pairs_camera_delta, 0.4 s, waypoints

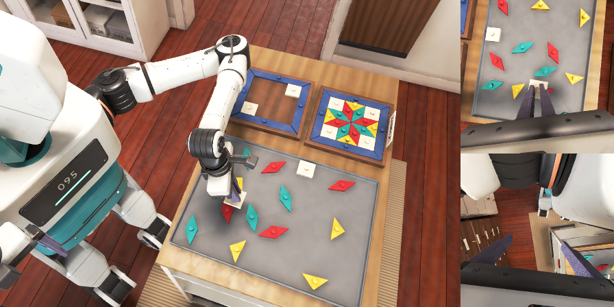R -388 250 673, -1 50 86, 56 -71 42, 128. L 15 110 915, 25 51 82, -7 86 -51, 13. Base. Camera 936, 1 -50 -86

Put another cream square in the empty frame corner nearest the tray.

R: position x=+0 y=+0 z=+0 rotation rx=-0.1 ry=+0.0 rz=+0.0 | L: position x=+69 y=-114 z=+59 rotation rx=+0.2 ry=-1.1 rz=-1.6 grip=-5
